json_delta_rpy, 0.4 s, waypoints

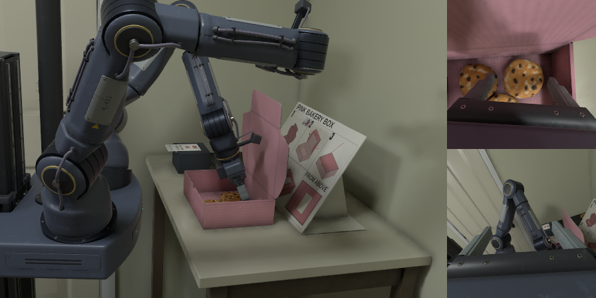R 416 -56 483, -34 94 -7, 90 30 -33, 110. L 453 138 54, 40 3 -92, 6 -100 0, 97. Base. Camera 278 -1165 587, 8 95 -29, 100 -6 6

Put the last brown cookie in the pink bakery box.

{"right": {"position": {"x": -1.3, "y": 0.0, "z": 0.4}, "rotation": {"roll": 0.0, "pitch": -0.1, "yaw": 0.0}}, "left": {"position": {"x": -34.3, "y": 54.8, "z": 60.7}, "rotation": {"roll": 0.3, "pitch": -0.8, "yaw": 2.0}}, "base": {"forward": 0.0, "left": 0.1, "turn_left": 0.0}}
